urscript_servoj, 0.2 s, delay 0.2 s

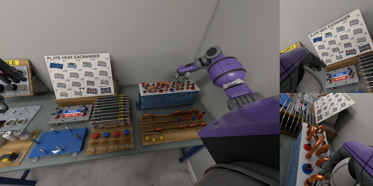R joints 34 57 10 70 84 -88 -62, 436 -500 218, 5 3 -100, 73 68 6, 8, tips 15 35 125, 23 59 125, 7 57 125, -10 43 55. L joints 125 58 -83 127 -99 91 -111, 408 168 444, 0 0 -100, -100 0 0, 96, tips 15 12 123, 21 -106 124, 4 -106 125, -13 -107 122. Torso joints 517. Base. Head -27 44. Camera 102 -37 609, 64 -33 -70, -46 -89 0
servoj([0.6007, 0.9974, 0.1728, 1.2187, 1.4593, -1.5421, -1.0736]) # right
rq_move(234) # right
set_thumb([0.015, 0.035, 0.125]) # right
set_index([0.023, 0.059, 0.125]) # right
set_middle([0.007, 0.057, 0.125]) # right
set_ring([-0.010, 0.043, 0.055]) # right
servoj([2.1866, 1.0073, -1.4410, 2.2169, -1.7268, 1.5830, -1.9410]) # left
rq_move(0) # left
set_thumb([0.015, 0.012, 0.123]) # left
set_index([0.021, -0.106, 0.124]) # left
set_middle([0.004, -0.106, 0.125]) # left
set_ring([-0.013, -0.107, 0.122]) # left
set_torso([0.517])
set_base([0.000, 0.000, 0.0000])
set_head([-0.4725, 0.7692])

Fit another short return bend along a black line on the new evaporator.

servoj([0.5903, 0.9884, 0.1726, 1.2095, 1.4543, -1.5290, -1.0876]) # right
rq_move(255) # right
set_thumb([0.015, 0.047, 0.122]) # right
set_index([0.023, 0.054, 0.124]) # right
set_middle([0.006, 0.050, 0.122]) # right
set_ring([-0.010, 0.043, 0.056]) # right
